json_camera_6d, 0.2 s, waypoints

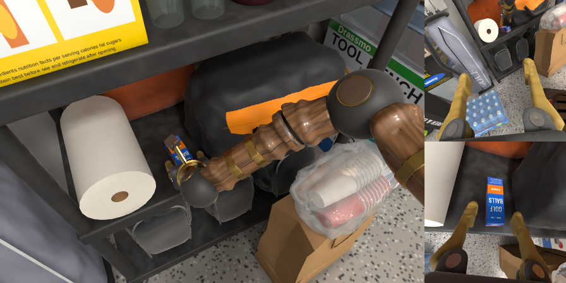R -67 52 739, -21 -15 97, 94 -29 16, 66. L -118 547 296, -10 -65 75, 99 -5 10, 100. Camera 696, -4 -62 -78
{"right": {"position": [-0.067, 0.052, 0.739], "rotation": [-0.254, -0.945, -0.206, 0.944, -0.289, 0.162], "gripper": 0.066}, "left": {"position": [-0.118, 0.547, 0.296], "rotation": [0.027, -0.760, -0.650, 0.994, -0.048, 0.097], "gripper": 0.100}}

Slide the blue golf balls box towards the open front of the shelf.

{"right": {"position": [-0.055, 0.064, 0.709], "rotation": [-0.327, -0.943, -0.067, 0.921, -0.334, 0.200], "gripper": 0.066}, "left": {"position": [-0.118, 0.547, 0.296], "rotation": [0.027, -0.760, -0.649, 0.994, -0.048, 0.098], "gripper": 0.100}}
